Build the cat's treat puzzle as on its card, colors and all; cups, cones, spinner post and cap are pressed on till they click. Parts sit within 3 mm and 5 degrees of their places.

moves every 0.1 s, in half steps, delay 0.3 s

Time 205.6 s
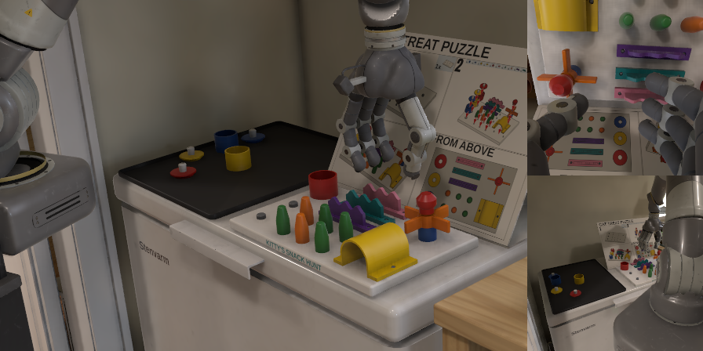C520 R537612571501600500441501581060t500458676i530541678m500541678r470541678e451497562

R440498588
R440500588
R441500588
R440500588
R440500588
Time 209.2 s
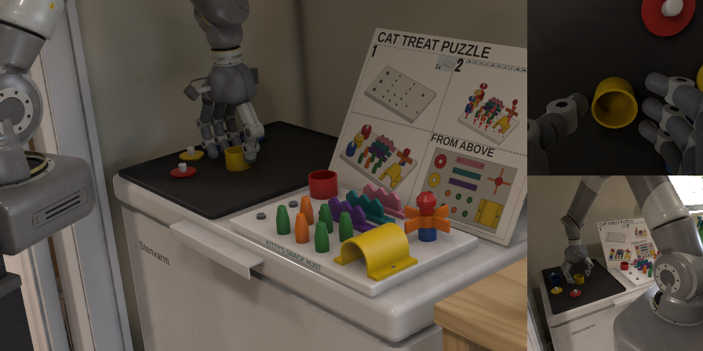C520 R474634663500600500441500581060t500457676i530541678m500541678r470541678e435498602

Rt500505500i500495500m500494500r500495500
Rt500505500i500495500m500494500r500495500
Rt500500499i500495500m500499500r500495500
Ri500495500r500495500
Ri500495500r500495500
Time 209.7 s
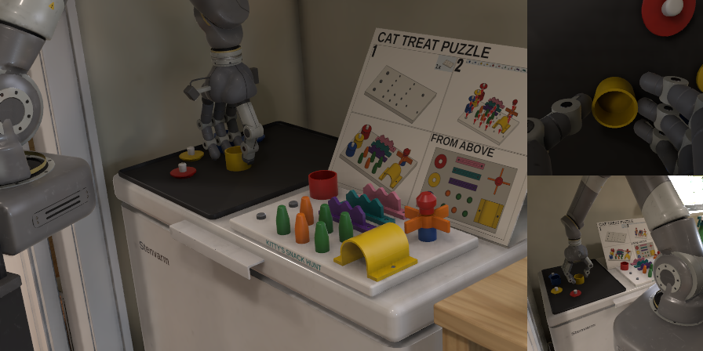C520 R474634663500600500441500581047t500463676i530534678m500534679r470534678e435498601

Ri500495500r500495500
Rt500499500i500495500r500495500
Ri500495500r500495500
Ri500495500r500495500
Ri500495500r500495500
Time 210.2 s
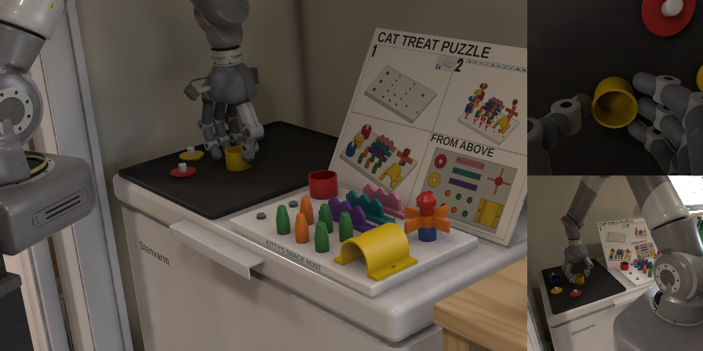C520 R474634663500600500441500581048t500462675i530527678m500534679r470527678e435498601

Ri500495500r500495500
Ri500495500r500495500
Ri500495500r500495500
Ri500495500r500495500
Ri500495500r500495500
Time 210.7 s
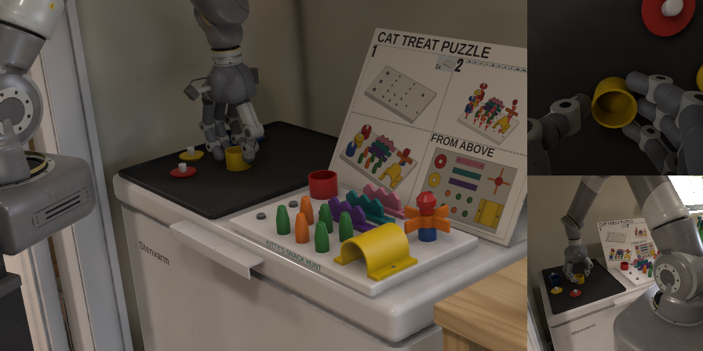C520 R474634663500600500441500581049t500462675i530519678m500534679r470519678e435498601

Ri500494500r500495500
Ri500499500m500499500r500499500
Rt500506499i500498498m500496499r500499499
Rt500512498i500496497m500493498r500497498
Rt500516497i500493497m500492498r500494497
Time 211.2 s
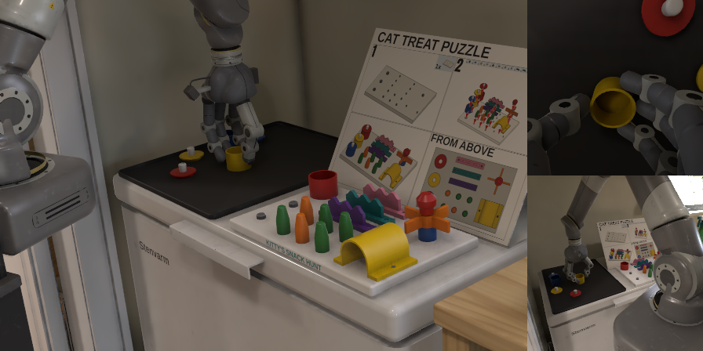C520 R474634663500600500441500581049t500461675i530513679m500533679r470513678e435498601

Rt500514497
Ri500492497m500491498r500493497
Rt500514497r500493498
hold
hold
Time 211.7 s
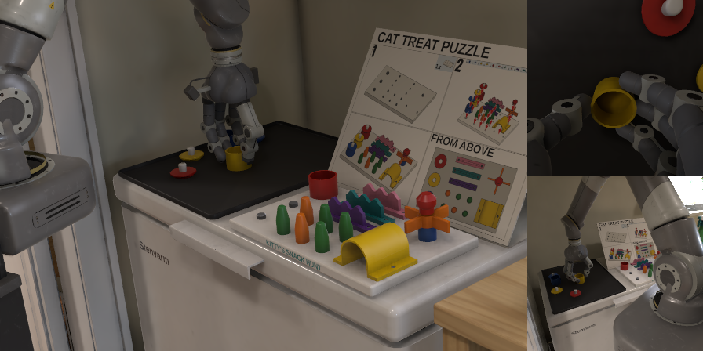C520 R474634663500600500441500581045t500464675i530513678m500532678r470512677e435498601

R500480498t500521494i500489496m500488497r500490496
R503462488t500524492i500488495m500486496r500488495
R514454463500498500500t500525492i500487495m500485496
R526456435500496500500r500488495
R534470413500494500500m500484496
